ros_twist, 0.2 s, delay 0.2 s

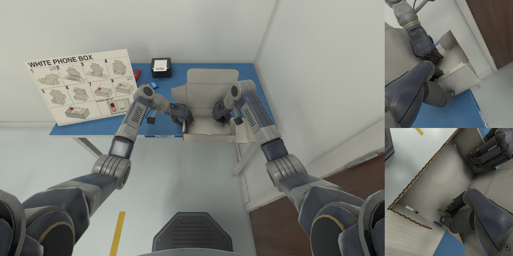R 577 -158 834, 21 -41 -89, 12 91 -39, 0, tips 23 38 124, 21 51 124, 7 46 121, -10 43 56, -21 41 50. L 547 37 834, 0 -20 -98, 0 98 -20, 4, tips 15 -37 123, 17 -55 124, 5 -57 123, -13 -59 120, -27 -61 109. Base. Head 0 55. Camera 104 1 1444, 57 0 -82, 0 -100 0

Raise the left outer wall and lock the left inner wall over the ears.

right_twist: {linear: {x: -0.005, y: -0.001, z: 0.011}, angular: {x: 0.00, y: 0.00, z: 0.00}}
right_gripper: {position: 0.000}
right_thumb: {thumb_x: 0.000, thumb_y: 0.000, thumb_z: 0.000}
right_index: {index_x: 0.000, index_y: 0.000, index_z: 0.000}
right_middle: {middle_x: 0.000, middle_y: 0.000, middle_z: 0.000}
right_ring: {ring_x: 0.000, ring_y: 0.000, ring_z: 0.000}
right_little: {little_x: 0.000, little_y: 0.000, little_z: 0.000}
left_twist: {linear: {x: 0.001, y: 0.000, z: -0.003}, angular: {x: 0.00, y: 0.00, z: 0.00}}
left_gripper: {position: 0.000}
left_thumb: {thumb_x: 0.000, thumb_y: 0.000, thumb_z: 0.000}
left_index: {index_x: -0.003, index_y: -0.006, index_z: 0.003}
left_middle: {middle_x: 0.000, middle_y: 0.000, middle_z: 0.000}
left_ring: {ring_x: 0.000, ring_y: 0.000, ring_z: 0.000}
left_little: {little_x: 0.000, little_y: 0.000, little_z: 0.000}
cmd_vel: {linear: {x: 0.000, y: 0.000}, angular: {z: 0.00}}
head: {pan: 0.00, tilt: 0.00}
